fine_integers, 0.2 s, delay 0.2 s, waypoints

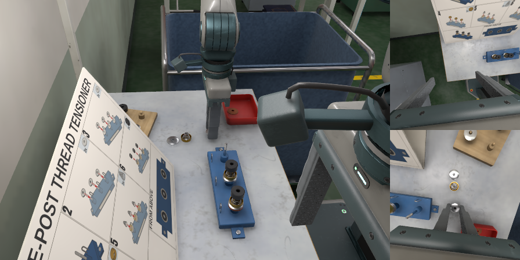R 535 -79 19, 0 0 -100, -2 -100 0, 28. L 505 404 245, 0 0 -100, 0 -100 0, 128. Base. Camera 656 531 555, -9 -75 -66, -99 10 2
53535,-7904,1887,-31405,276,-4,2809,50502,40357,24520,31397,9,-30,12800,0,0,0

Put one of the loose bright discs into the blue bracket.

53576,-7854,5225,-31432,346,13,0,50441,40323,24563,31407,10,-10,12800,51,59,1
